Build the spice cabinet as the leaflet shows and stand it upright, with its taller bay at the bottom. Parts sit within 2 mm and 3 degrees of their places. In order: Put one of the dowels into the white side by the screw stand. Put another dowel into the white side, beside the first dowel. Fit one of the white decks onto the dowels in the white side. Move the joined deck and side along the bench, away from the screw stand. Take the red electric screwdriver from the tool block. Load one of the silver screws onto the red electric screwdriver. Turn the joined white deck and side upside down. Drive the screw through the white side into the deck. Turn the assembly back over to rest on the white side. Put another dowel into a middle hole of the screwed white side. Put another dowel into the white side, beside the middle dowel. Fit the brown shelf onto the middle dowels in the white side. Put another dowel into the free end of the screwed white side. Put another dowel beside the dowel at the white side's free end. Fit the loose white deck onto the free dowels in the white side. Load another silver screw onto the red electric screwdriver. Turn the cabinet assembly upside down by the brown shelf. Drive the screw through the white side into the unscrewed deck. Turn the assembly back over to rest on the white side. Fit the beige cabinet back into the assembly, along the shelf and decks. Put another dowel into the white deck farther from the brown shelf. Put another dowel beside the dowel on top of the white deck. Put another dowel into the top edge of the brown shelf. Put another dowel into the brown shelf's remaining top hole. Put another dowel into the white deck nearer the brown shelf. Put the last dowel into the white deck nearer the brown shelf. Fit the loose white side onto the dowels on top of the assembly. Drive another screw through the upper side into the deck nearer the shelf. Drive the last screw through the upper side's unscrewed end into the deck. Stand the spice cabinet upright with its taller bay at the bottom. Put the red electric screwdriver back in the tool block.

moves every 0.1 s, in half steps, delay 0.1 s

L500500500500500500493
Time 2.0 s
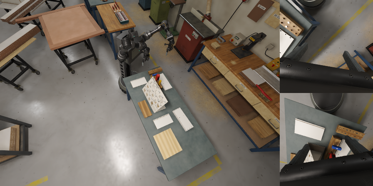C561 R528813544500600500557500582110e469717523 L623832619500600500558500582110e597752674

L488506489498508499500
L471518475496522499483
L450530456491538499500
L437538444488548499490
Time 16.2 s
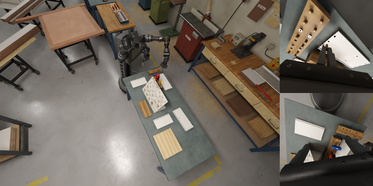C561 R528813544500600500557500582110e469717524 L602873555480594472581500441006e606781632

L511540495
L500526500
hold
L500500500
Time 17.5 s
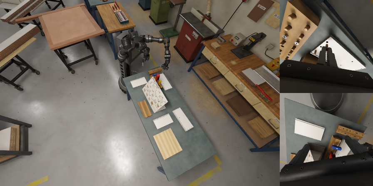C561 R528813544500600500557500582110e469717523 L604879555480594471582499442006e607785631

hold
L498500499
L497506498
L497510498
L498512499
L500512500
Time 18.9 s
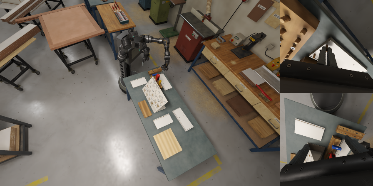C561 R528813544500600500557500582110e469717523 L604883555480594471581499442006e607788630

hold
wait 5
L502504501
L502510501
L502514501
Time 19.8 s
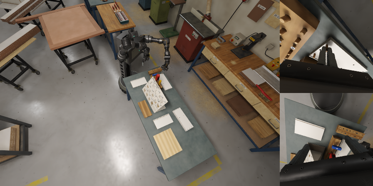C561 R528813544500600500557500582110e469717523 L604884555480594471581499442006e607789630

L501518503
L501522503
L501524503
L501526503
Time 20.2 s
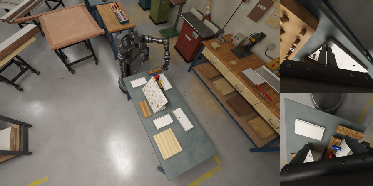C561 R528813544500600500557500582110e469717523 L604885555480594471581499442006e607790630

L501530503
L501532503
L503502499500500500500
L502502501503500499500
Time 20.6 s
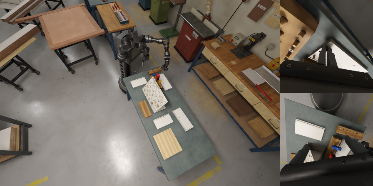C561 R528813544501600500557500582110e469717523 L604885555480593470582499442006e607790630

hold
hold
hold
hold
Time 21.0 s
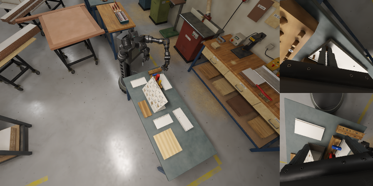C561 R528813544500600500557500582110e469717524 L604885555481594471582499442006e607790630

hold
L500502500500500500510
hold
L499502502502500501500
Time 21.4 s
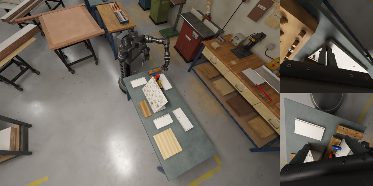C561 R528813544500600500557500582110e469717523 L604885555480594471582499442009e607790630

hold
L500498500
L500476500
L501450498
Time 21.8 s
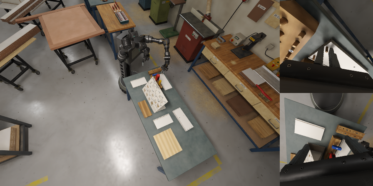C561 R529813544500600500557500582110e469717523 L604884555480594472582500442016e607789630

L508422498500496500500
L517404497500494500503
L527388497501490498500e486430510
L531380494501490498500e479422505
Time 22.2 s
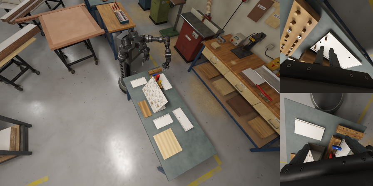C561 R528813544500600500557500582110e469717523 L607867555481594471584500445019e606779633

L533372494503488499500e473420503
L533372494502490501500
L533376494502490501500
L532386496500490500500
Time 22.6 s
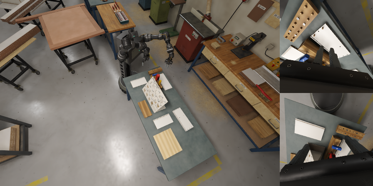C561 R528813544500600500557500582110e469717523 L615839553484594471588500452019e600764633

L524408497501492498500
L517432497501494498500
L508462498
L506486499500498500500
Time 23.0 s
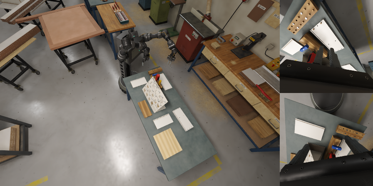C561 R528813544500600500557500582110e469717524 L618827553486594471590500456019e596757631

hold
hold
hold
B499500499
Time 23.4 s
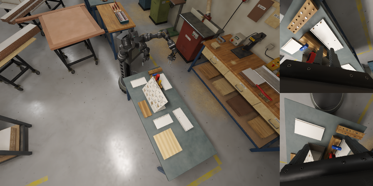C561 R529813544500600500557500582110e469717523 L618827553486594470590500456019e596757631

B496500493
B491500483
L497498501 B486500471
L494496498 B480501460
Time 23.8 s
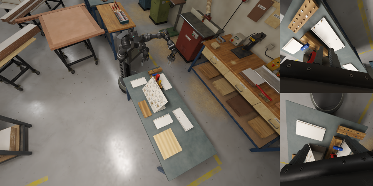C561 R523813543500600500561500579110e462717525 L613827549484594471588500452019e593757627

R494500498 B475501451
B470502443
L497498501 B467502436
B463502428
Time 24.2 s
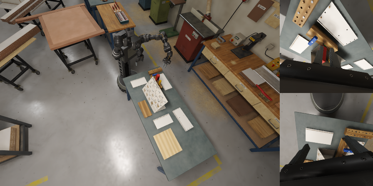C561 R497813543500600500574500567110e438717535 L587827531479594475578500437019e584757614

R497498503 L496498500 B461503425
R497498501 B458503419
L498498499500502500500 B457503417
B456504416
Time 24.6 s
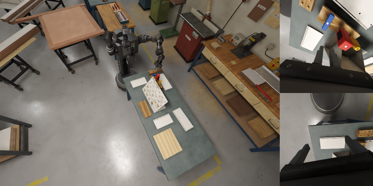C561 R470813548500600500586500551110e407717554 L555827518474594479563500422019e567757599

B457504416
B456504417
L500500502 B458503422
B461503426
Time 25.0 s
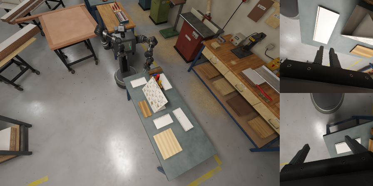C561 R439813561500600500596500528110e380717583 L515827512470595486542500409019e546757587

B464503431
B467503436
B471502445
L502500500 B476502455
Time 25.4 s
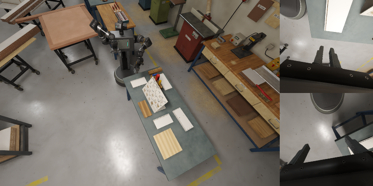C561 R418813577500600500600500510110e364717608 L483827514468594492524500403019e528757582

R504500499 B481501464
L506502498 B486501472
L506502498 B491501483
R503502497 L506502498500498500500
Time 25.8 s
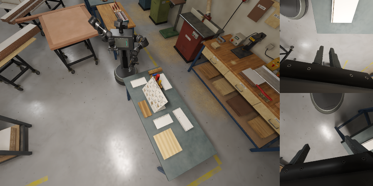C561 R410813585500600499600500502110e359717621 L470827518468594495516500401019e520757581

hold
L502500499
hold
hold
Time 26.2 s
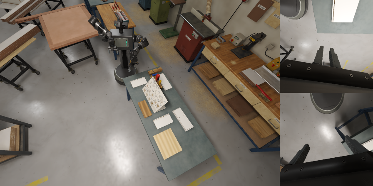C561 R411813584500600500600500502110e359717621 L471827517468594494517500401019e521757581

hold
hold
hold
L501504497500500500510 B500500500
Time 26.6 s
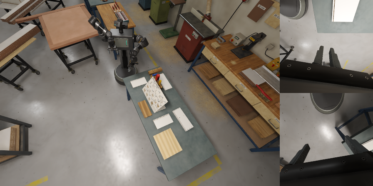C561 R411813585500600500600500501110e359717621 L470827517468594494517500401019e520757581

L506526492500496500500
L511552483500492500523
L518582472500490500500
L521598465502488499519
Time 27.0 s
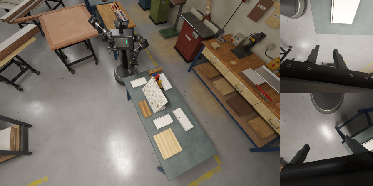C561 R411813585500600500600500501110e359717621 L472835514468594493521500402045e522763578

L523608462501486497500
L521608463499486498520
L521608465499486498500
L523606464499486498517
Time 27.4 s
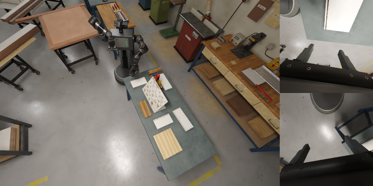C561 R411813585500600500600500501110e359717621 L476857507470595491530500405079e521777572

L523604464499486498500
L520598465500488500505
L515578476500490500500e485552488
L509560484
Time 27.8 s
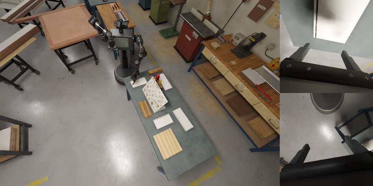C561 R411813584500600500600500501110e359717621 L480876500471595489538501407098e517792569

L504544494497496499500
L501538497
L500522500
hold
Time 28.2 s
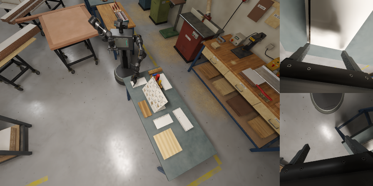C561 R411813585500600500600500501110e359717621 L481884500472595488539500408098e515797568

L500498500
hold
hold
hold
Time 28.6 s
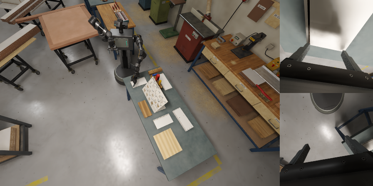C561 R411813585500600500600500501110e359717621 L481884500472595488539500408098e516797568

L500502500
L499508498
L497516499
L497522499
L500522500
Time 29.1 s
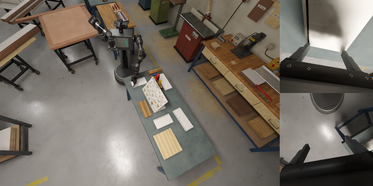C561 R411813585500600500600500501110e359717621 L481886499472595488539500408098e515799568

L500520500
L500522500
hold
hold
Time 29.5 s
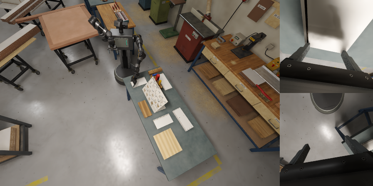C561 R411813585500600499600500501110e359717621 L481887499471595488539500408098e514800568

hold
L503520501
L506522506502492499500
L512522511502486499500
L521522518501480497500
L524522521501478497500
